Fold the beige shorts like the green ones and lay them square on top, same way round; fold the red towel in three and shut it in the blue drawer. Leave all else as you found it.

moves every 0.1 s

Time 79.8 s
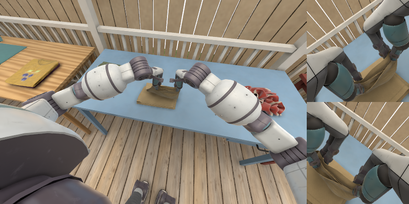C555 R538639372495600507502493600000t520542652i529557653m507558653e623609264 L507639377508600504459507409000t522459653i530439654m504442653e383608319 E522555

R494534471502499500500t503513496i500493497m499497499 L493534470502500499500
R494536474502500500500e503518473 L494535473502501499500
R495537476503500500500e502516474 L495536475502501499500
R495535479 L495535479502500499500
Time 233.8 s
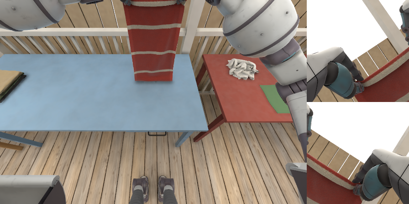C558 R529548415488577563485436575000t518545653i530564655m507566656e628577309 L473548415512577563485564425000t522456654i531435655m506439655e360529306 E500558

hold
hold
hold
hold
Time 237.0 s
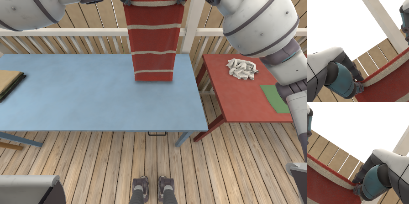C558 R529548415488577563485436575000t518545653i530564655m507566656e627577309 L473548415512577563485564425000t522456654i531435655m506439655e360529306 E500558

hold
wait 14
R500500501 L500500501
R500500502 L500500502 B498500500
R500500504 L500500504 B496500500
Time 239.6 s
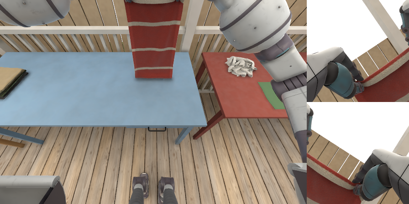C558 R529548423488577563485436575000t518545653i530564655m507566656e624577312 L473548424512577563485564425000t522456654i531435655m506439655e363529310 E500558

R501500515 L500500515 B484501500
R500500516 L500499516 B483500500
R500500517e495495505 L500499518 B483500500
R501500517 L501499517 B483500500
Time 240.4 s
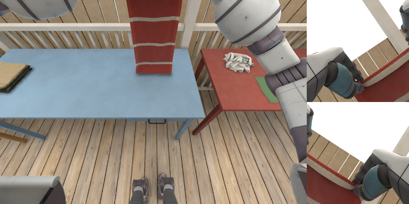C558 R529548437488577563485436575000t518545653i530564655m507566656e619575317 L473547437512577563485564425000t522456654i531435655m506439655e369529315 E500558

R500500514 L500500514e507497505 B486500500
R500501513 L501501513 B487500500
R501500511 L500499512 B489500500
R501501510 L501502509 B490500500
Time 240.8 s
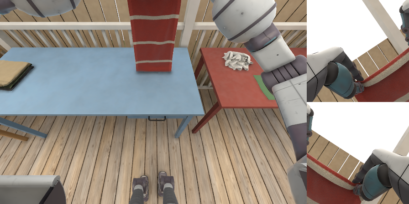C558 R529548442488577563485436575000t518545653i530564655m507566656e616574318 L473548443512577563485564425000t522456654i531435655m506439655e372529317 E500558

R500500509 L500500508 B492500500
R499499507 L500500507 B494500500
R500500504 L500500505 B496500500
B497500500
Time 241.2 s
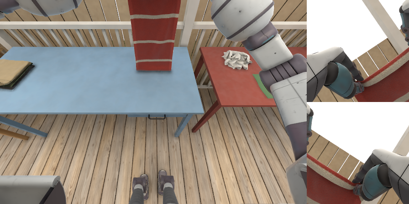C558 R529548445488577563485436575000t518545653i530564655m507566656e615574320 L473548446512577563485564425000t522456654i531435655m506439655e374529319 E500558

R500500501 L500500501
hold
hold
hold
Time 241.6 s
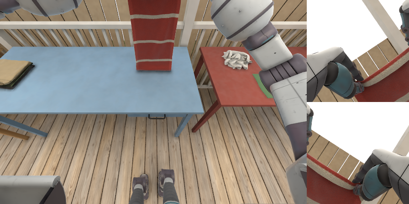C558 R529548446488577563485436575000t518545653i530564655m507566656e615574320 L473548446512577563485564425000t522456654i531435655m506439655e374529319 E500558

hold
hold
hold
hold
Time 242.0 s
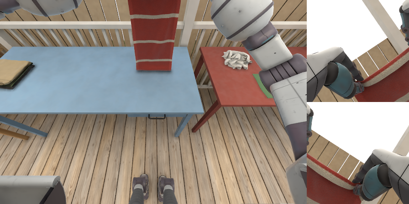C558 R529548446488577563485436575000t518545653i530564655m507566656e615574320 L473548446512577563485564425000t522456654i531435655m506439655e373529319 E500558

R500500500
hold
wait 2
R500500499 L500500499
R500501495 L500501495
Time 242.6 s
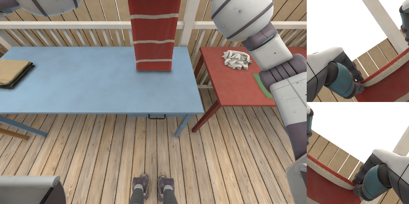C558 R529548445488577563485436575000t518545653i530564655m507566656e615574320 L473548446512577563485564425000t522456654i531435655m506439655e373529319 E500558

R500502490499500500500 L500502490499500500500
R500504483 L499504483
R501506478499500500500 L500505478499500500500
R501509473498500500500 L500509473498500500500e488501490
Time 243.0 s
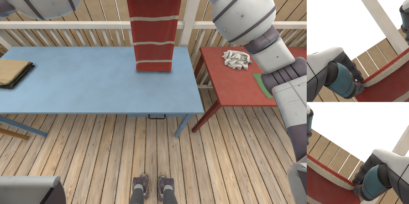C558 R529550439488577562485437576000t518545653i530564655m507566656e618576317 L473550440512577562485563424000t522456654i531435655m506439655e370530316 E500558

R501511470497501500500 L500511470497501501500e486500488
R500516467496500499500 L500515467496501501500e487501488
R500522467495500499500 L499522467495500501500e488504489
R500525468495500499500 L500526468495500501500e489505490
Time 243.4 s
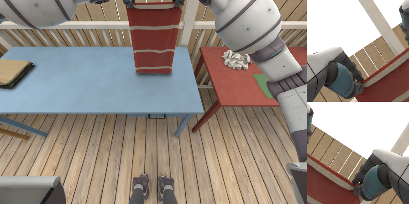C558 R529556426489580559485440579000t518545653i530564655m507566656e623579312 L473556427512580559484560421000t522456654i531435655m506439655e365531312 E500558

R500529469495500499500 L500529469495500501500e490506491
R500532470494500498500 L500532470494500501500
R500533471494500498500e512508485 L500532470494500501500
R500532471494500499500e512508484 L500532471494500501500
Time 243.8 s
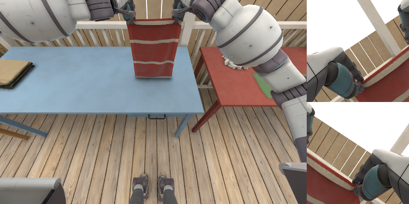C558 R529569413490584553484446583000t518545653i530564655m507566656e628584305 L473569413511584553484554417000t522456654i531435655m506439655e361534308 E500558

R500532471494500499500e511509484 L500532470494500502500
R500532470494499499500e510509485 L500532470494501502500
R500531470494499499500e510507485 L500530470494501501500
R500530470493499498500 L499530471494501501500
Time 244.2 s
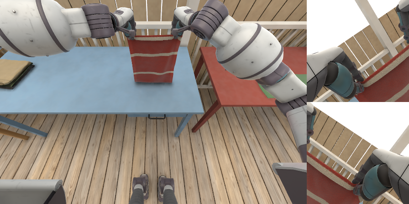C558 R529582400491588547483453586000t518545653i530564655m507566656e632588298 L473582401510588546482547414000t522456654i531435655m506439655e358538305 E500558

R500529471493499498500 L500530470493501502500
R500530471493499499500 L500530470493502502500
R500531471493499499500 L500530470493502502500e495506494
R500530470494498498500 L500531471493501501500e495506494
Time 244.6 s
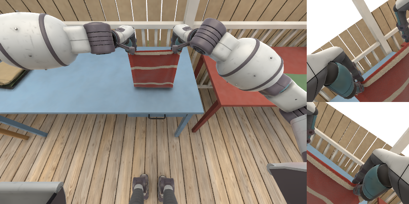C558 R529594388492592538481461590000t518545653i530564655m507566656e636591292 L473594388508592538479539410000t522456654i531435655m506439655e355542302 E500558

R500530470494498498500 L500530471494501501500e496506495
R500531471493499499500 L500530471494501501500
R500532471493499499500 L500531470493502502500
R500530471493498498500e508503486 L499530471493502502500
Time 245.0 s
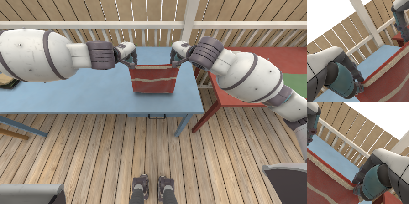C558 R529607375493595530479469593000t518545653i530564655m507565656e639594286 L473607376507595530477531408000t522456654i531436655m506440655e354546300 E500558

R500530471493498498500e508502486 L500531471493501502500
R500531471493498498500e506503487 L500531470493501502500
R500532471492498498500e505505488 L500531470492502502500
R501532471492498498500e505505488 L500531471492502502500
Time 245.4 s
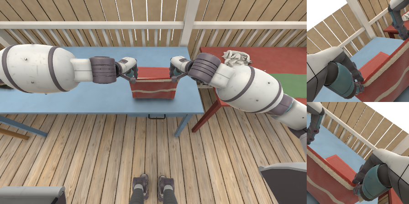C558 R529620363495598521475479595000t518545653i530564655m507565655e642596280 L473620363505598521475521406000t522456654i531436655m506440655e353550298 E500558

R500531472492498498500e504505488 L500531472492502502500
R500531472492498498500e503505488 L500532472492502502500
R500530472492498498500e503505489 L500530472493503502500
R500530473493498498500e503505490 L500529473493502502500
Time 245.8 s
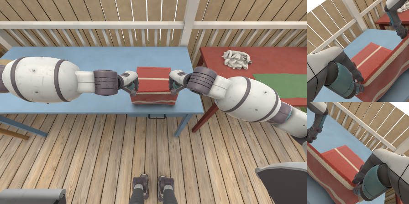C558 R529633351497599510472489596000t518545653i530563655m507565655e643599275 L473633351503599510471511405000t522456654i531436655m506440654e353554297 E500558

R500527476494498498500 L500526476493502502500
R500522481494499498500 L500521480494502502500
R501518484495499498500 L500519483495502502500
R501514488496499499500 L499514488497501501500e502503501
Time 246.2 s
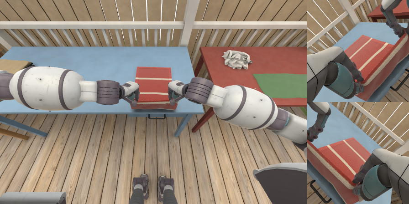C558 R528642341499600502471497596000t518545653i530563655m507565655e644601272 L473642342501600502469502405000t522456654i531436655m506440654e353558297 E500558

R501511491497499499500 L499510492497500501500
R501506496 L499505496
hold
hold
hold
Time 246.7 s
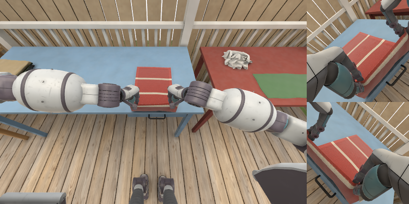C558 R528645338500600500470500595000t518545653i530563655m507565655e644601271 L473645339500600500469500405000t522456654i531436655m506440654e354558298 E500558

hold
hold
R501497505 L500498505
R501495510 L500496509
R501494515499501500500 L499494515499499500500
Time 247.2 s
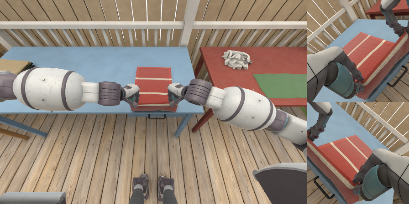C558 R528644341500600500470500595000t518545653i530563655m507565655e643601272 L473644341500600500469499405000t522456654i531436655m506440654e354558298 E500558

R501494519498502500500 L499493520
R500494523498502499500 L499493525499499501500
R500494527498502499500 L499495528498498501500e507490510
R500497530498502499500 L499497530498498501500e509490512
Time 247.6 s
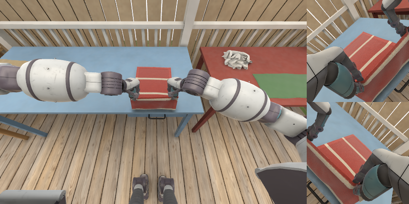C558 R528642350501600496473504596000t518545653i530563655m507565655e640601277 L473643350499600497471497404000t522456654i531436655m506440654e356556301 E500558

R500501531498502499500 L500500532498498501500e510493513
R501509530497501499500 L500508532497498501500e511499513
R501512530497501499500 L500512532497498501500e512501513
R501515530497502499500 L499515531497498501500e513502513
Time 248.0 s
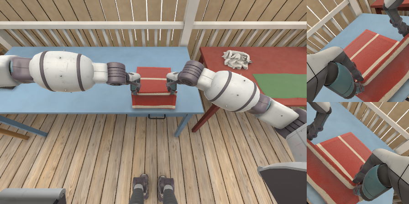C558 R529646362502600492475508596000t518544653i530563655m507565655e635602283 L473646363498600492474492404000t522456654i531436655m506440654e361555307 E500558

R500518528497502499500 L500518529497499501500e513504513
R500520527498502500500 L499519528497499501500e513506513
R500519525498502500500 L500519527498498500500e513506512
R500522523498502499500 L499521525498498500500
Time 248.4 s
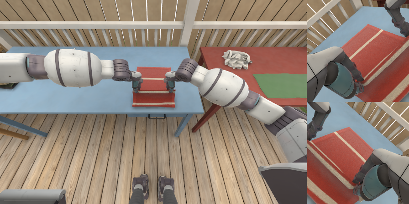C558 R529654371502599487478513597000t518544653i530563655m507565655e630605288 L473654373497599488476487404000t522456654i531436655m506440654e367556312 E500558

R500522522498502499500 L500522523498498501500
R500525519498502499500 L499524521498498501500
R501524516498502500500 L500524518498498500500
R500521513498502500500e491503505 L500520514499498500500e511508507
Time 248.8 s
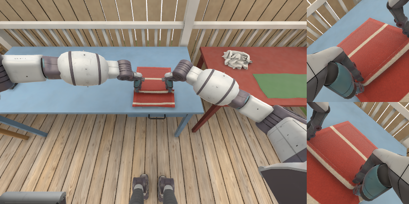C558 R529664378503599484480516597000t518544653i530563655m507565655e624608290 L473664380497599484479483404000t522456654i531436655m506440654e372561316 E500558

R501517511 L500517511499498500500
R500512508500501500500 L500512509
R500511504 L500511505
L500506502
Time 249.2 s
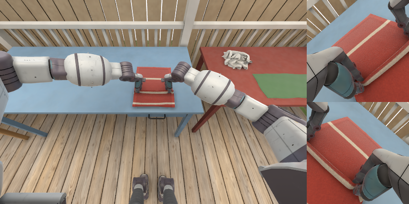C558 R529670381503598483482517597000t518544653i530563655m507565655e622609292 L473670383497598483480483404000t522456654i531436655m506440654e376564318 E500558

hold
hold
hold
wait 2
R500501501 L499500501
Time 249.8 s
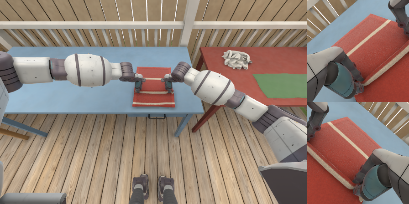C558 R529670381503599483482517597000t518544653i530563655m507565655e622609292 L473670383497599483480483403000t522456654i531436655m506440654e376564318 E500558

R500501502 L499500502
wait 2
R501500500
hold
R501500501501500500500t507534486i499480490m500489494 L500501500501500500500t503466486i498520491m501507495
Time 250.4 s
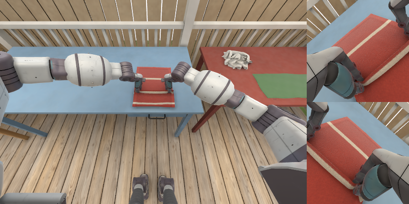C558 R529670381503599483482517597000t518544653i530563655m507565655e622609292 L473670384497599483480483403000t522456654i531436655m506440654e376564318 E500558

R502500502504501500500t504512495i500503499m499505498 L500501501504499500500t501488495i499500498m500491499
R503500503506501501500t503487500i500521501m499518500 L500501501506499499500t500513499i499477501m500475501
R502500502507501501500t503476501i500526501m500523500 L500500501507499499500t500523500i500474501m500469502
R501499501507501501500t503471501i500524499m500521500 L500499501507499499500t499528500i500477499m500476500
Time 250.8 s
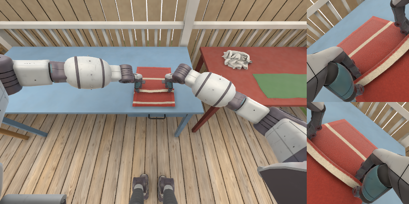C558 R530670382502599489483511598012t520542652i530574655m506575654e623610289 L473670384498599489481489402013t522458652i530425655m506425654e374566316 E500558

R499499501507501501500t501483500i500516499m500516500 L501499501508499498500t499516500i500485499m500486499
R500499502508501502500t500495499i500507499m500508500 L500499502508499498500t500505500i500493499e495505495
R499499502508501502500 L500499501507499499500i500497500
R500500501507501501500 L501499501507500499500
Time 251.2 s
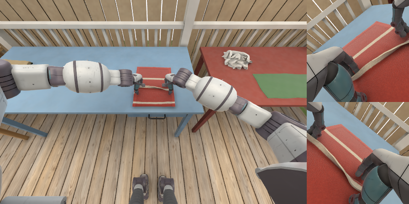C558 R529669383500600499484501599053t522520653i530594655m506595655e625612286 L473669385500600500483500402054t521480653i530405655m506405654e372568314 E500558

R500497502507501501500 L501499501507499499500t500499500
R500498501507501501500 L500499501507499499500
R500499501508501501500 L500498501507499499500
R500499501508501501500 L500498501508499498500
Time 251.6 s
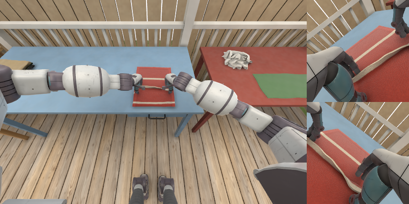C558 R529668385498599511485489598053t521521653i530595655m506595655e626614282 L473669386501599511484511402053t521479653i530405655m506405654e371572311 E500558

R500499501507501501500 L500498501508499498500
R500498500507501501500 L500499500507499499500
R501498501508501501500e503503491 L500498501507499499500
R501499500506501501500 L500498500506500499500
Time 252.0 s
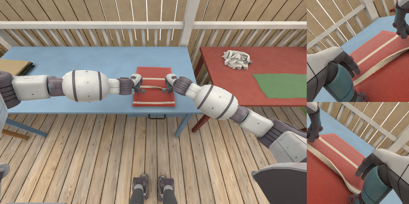C558 R529667385497598520487480597053t521521653i530595655m506595655e627616278 L473668387503598520486520403053t521479653i530405654m506405654e369576308 E500558

hold
L500500500501500500500
hold
hold
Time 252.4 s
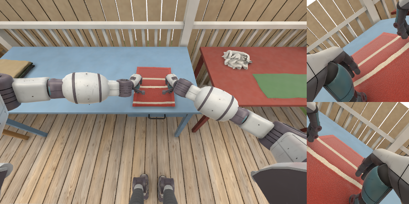C558 R529667385497597524487476596053t521521653i530595655m506595655e627616277 L473667387504597524486524404053t521479653i530405654m506405654e369577307 E500558

hold
R500495507499500500500t500499500i500501500m500501500 L500496508499500500500t500501500i500499500m500499500
R500491517498500500500 L500491517498500500500e505488510
R500485530496500499500 L500485530496501501500
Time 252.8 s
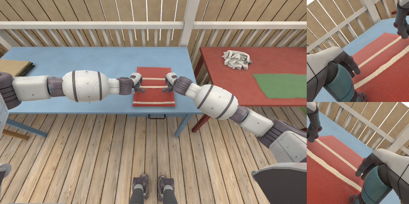C558 R529665389497597523487477597054t521520653i530595655m506595655e626615280 L473666391504597523486523404054t521479653i530405654m506404654e370575309 E500558

R501485538494500499500 L499483539494501501500
R502484546493501499500e483484537 L499483547493501501500e517476523
R501487549492501500500e479483539 L500486550492501501500e523476526
R501492550492501500500e475484538 L500492551492501501500e528480527
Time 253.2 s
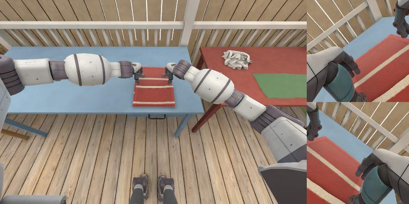C558 R530660406498599513488487598055t521520653i530595655m506596655e619609294 L473660408502599513484513402055t521480653i530404654m506404654e377566318 E500558

R501497551493501499500e471486536 L500497551493500501500e531485526
R501502551493501499500e468487535 L500501552493500501500e536489526
R500504550493501499500e464487534 L501503552493500501500e540493525
R500507549494501499500e462487532 L501506550494500501500e543499523
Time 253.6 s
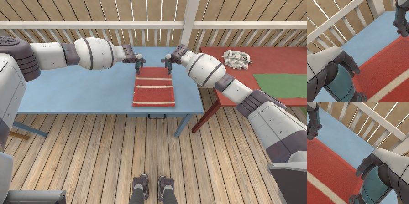C558 R531660426500600502489498599055t521520653i530595655m506596655e606604309 L473660428501600502483502401055t521480653i530404654m506404654e391560328 E500558

R499510544495500499500e461488529 L502509545495500502500e544505520
R500511534496500499500e467490523 L502509536496499501500e537508515
R500508524497501500500 L502507525498499501500e528508510
R500505512 L500504512499500501500e514505505
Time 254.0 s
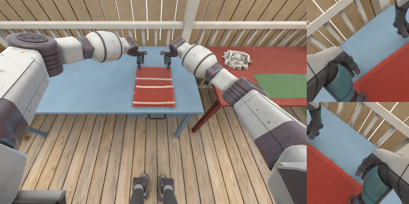C558 R531664441500600494490506599055t521520653i530595655m506596655e592599319 L474663443500600495484495401055t521480653i530404654m506404654e407563335 E500558

Le504502501
L499500499501500500500
hold
R501501500
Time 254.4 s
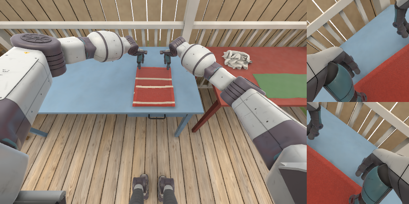C558 R531664442500600494490506599055t521520653i530595655m506596655e591599320 L474663445499600495484495401055t521480653i530404654m506404654e408563335 E500558

hold
hold
hold
R500500500
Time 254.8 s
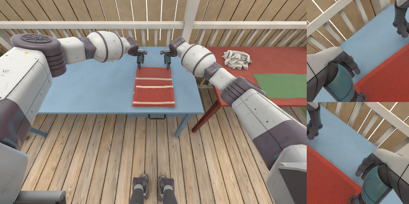C558 R531664442500600494490506599055t521520653i530595655m506596655e592599320 L474663444499600495484495401055t521480653i530404654m506404654e408563335 E500558

hold
R500500501
hold
hold
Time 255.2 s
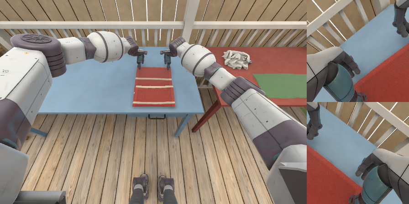C558 R531664442500600494490506599055t521520653i530595655m506596655e591599320 L474664444499600495484495401055t521480653i530404654m506404654e408563335 E500558

R500503500 L500503500
R500506500501500500500 L500506501500499500500
R500511500501501500500 L500511501501499500500
R500513501502502500500 L500513502502499500500
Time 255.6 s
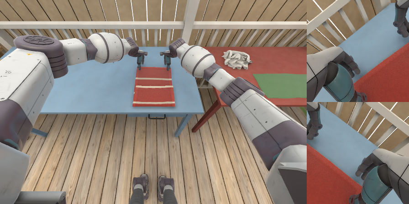C558 R531666442500600495491505599055t521520653i530595655m506596655e591600320 L474666445499600495484495401055t521480653i530404654m506404654e409565335 E500558

R500515502 L499514502502498500500
R500515501502501500500 L500513502
R500512501502501500500 L500511502501499500500
R500508500 L500509501501499500500
